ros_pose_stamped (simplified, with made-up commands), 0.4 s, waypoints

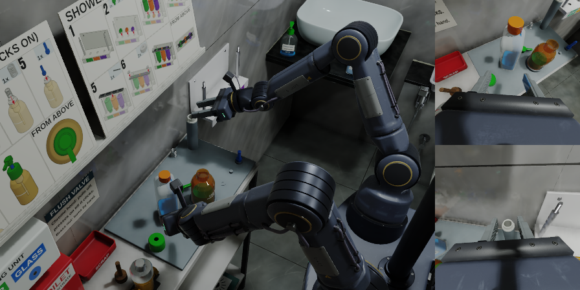R 666 -197 182, 87 21 -44, 24 -97 0, 43. L 520 161 149, 57 -42 -71, -59 -81 1, 70. Base. Camera 101 729 1098, 33 -63 -70, -88 -48 1
right_pose: {position: {x: 0.6658, y: -0.1965, z: 0.1822}, orientation: {x: -0.842, y: -0.102, z: -0.526, w: 0.064}}
right_gripper: {position: 0.0428}
left_pose: {position: {x: 0.5201, y: 0.1613, z: 0.1493}, orientation: {x: 0.880, y: -0.285, z: 0.361, w: 0.121}}
left_gripper: {position: 0.0701}
base: {forward: 0.0000, left: 0.0000, turn_left: 0.000}

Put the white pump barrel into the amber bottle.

right_pose: {position: {x: 0.6805, y: -0.1914, z: 0.1540}, orientation: {x: -0.842, y: -0.102, z: -0.527, w: 0.064}}
left_pose: {position: {x: 0.5200, y: 0.1612, z: 0.1491}, orientation: {x: 0.880, y: -0.285, z: 0.361, w: 0.122}}
left_gripper: {position: 0.0706}
base: {forward: 0.0001, left: 0.0001, turn_left: 0.000}
